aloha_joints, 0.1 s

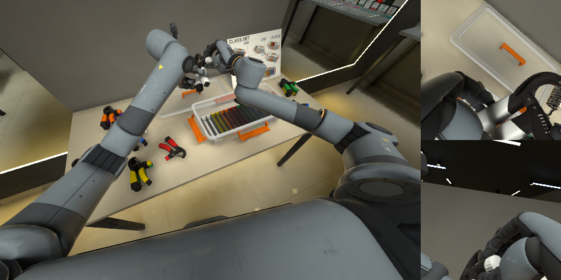R joints 36 58 -42 110 -2 -31 101, 687 -119 362, 58 53 -62, 78 -16 60, 16, tips 16 28 123, 25 60 124, 6 59 124, -13 42 57. L joints 53 13 -32 90 38 -90 137, 661 -81 301, 21 -84 -51, -39 -55 74, 53, tips 17 -11 124, 26 -79 125, 6 -83 125, -14 -43 56. Torso joints 673. Base. Camera 120 -15 656, 55 -11 -83, -20 -98 0
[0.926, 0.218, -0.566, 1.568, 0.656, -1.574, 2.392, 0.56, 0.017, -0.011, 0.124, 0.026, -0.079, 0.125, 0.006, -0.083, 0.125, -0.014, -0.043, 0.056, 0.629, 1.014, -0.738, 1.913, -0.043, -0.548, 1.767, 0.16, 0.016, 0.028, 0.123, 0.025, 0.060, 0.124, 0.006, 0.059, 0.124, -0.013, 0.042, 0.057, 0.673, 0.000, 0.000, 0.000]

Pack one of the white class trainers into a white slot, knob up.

[0.929, 0.218, -0.565, 1.569, 0.655, -1.574, 2.391, 0.46, 0.017, -0.011, 0.123, 0.026, -0.080, 0.125, 0.006, -0.083, 0.124, -0.013, -0.043, 0.056, 0.631, 1.016, -0.738, 1.913, -0.041, -0.547, 1.766, 0.01, 0.019, 0.050, 0.116, 0.024, 0.050, 0.121, 0.006, 0.049, 0.119, -0.013, 0.041, 0.057, 0.673, 0.000, 0.000, 0.001]
